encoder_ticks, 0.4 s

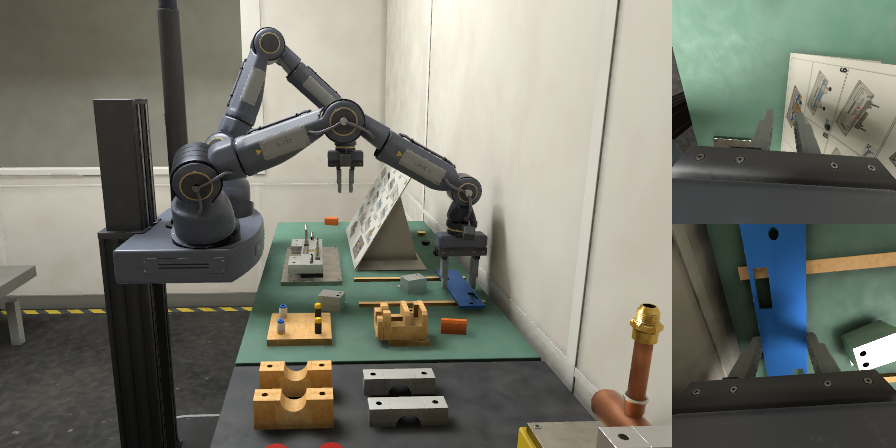R joints -7 72 -24 48 3 61 88, 655 -207 21, 0 0 -100, -100 0 0, 56. L joints -19 23 -34 108 -10 48 83, 418 297 161, 0 0 -100, 100 -1 0, 25. Torso joints 583. Base. Camera 317 -1365 449, 4 97 -24, 100 -4 0
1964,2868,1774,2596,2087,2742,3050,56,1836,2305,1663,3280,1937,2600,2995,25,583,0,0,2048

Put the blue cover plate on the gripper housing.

1928,2779,1764,2623,2078,2810,3053,46,1836,2303,1663,3281,1936,2599,2995,25,583,0,0,2048
